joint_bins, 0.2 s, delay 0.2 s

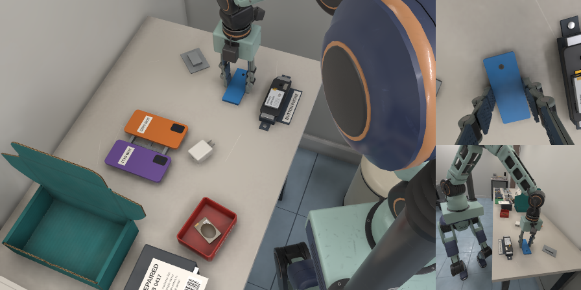R joints -27 40 0 94 0 46 57, 509 241 23, 1 0 -100, -49 -87 0, 45. Torso joints 293. Base. Camera -219 337 917, 52 -2 -85, -12 -99 -5

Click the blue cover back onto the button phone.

128 120 128 128 128 135 128 66 128 128 128 128
